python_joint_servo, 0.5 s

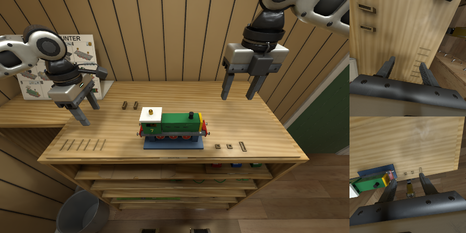R joints 102 43 -81 105 103 -104 -117, 414 -170 187, 0 0 -100, 2 -100 0, 60. L joints 89 60 -82 106 92 -97 -43, 428 276 100, 0 0 -100, -100 -1 0, 65. Torso joints 398. Base. Head 0 45. Camera 121 0 394, 71 0 -71, 0 -100 0
right.servo_j([1.773, 0.757, -1.412, 1.839, 1.794, -1.815, -2.036])
right.gripper.move(0.060)
left.servo_j([1.551, 1.043, -1.424, 1.853, 1.597, -1.700, -0.748])
left.gripper.move(0.065)
torso.move(0.398)
base.move(0.000, 0.000, 0.000)
head.move(0.001, 0.785)

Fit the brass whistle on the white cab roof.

right.servo_j([1.763, 0.877, -1.419, 1.841, 1.771, -1.825, -2.158])
